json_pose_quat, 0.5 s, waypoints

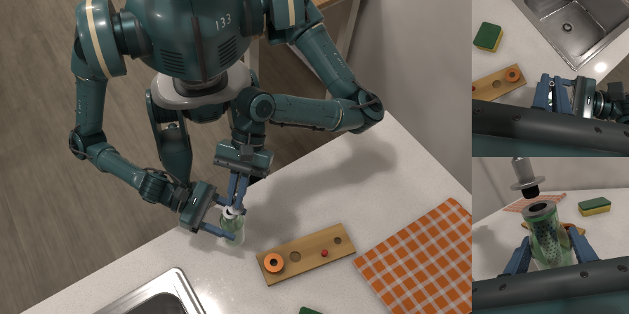R 471 0 96, 56 81 -18, 82 -57 0, 57. L 471 3 213, 58 -36 -73, -52 -85 0, 7. Base. Camera 867 -47 1041, -52 8 -85, 22 98 -4
{"right": {"position": [0.471, 0.000, 0.096], "rotation": [0.297, -0.680, -0.356, -0.568], "gripper": 0.057}, "left": {"position": [0.471, 0.003, 0.213], "rotation": [0.100, 0.896, -0.253, 0.352], "gripper": 0.007}, "base": [0.000, 0.000, 0.000]}

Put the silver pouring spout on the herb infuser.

{"right": {"rotation": [0.295, -0.680, -0.357, -0.568], "gripper": 0.047}, "left": {"position": [0.467, -0.010, 0.213], "rotation": [0.106, 0.893, -0.262, 0.351], "gripper": 0.000}}
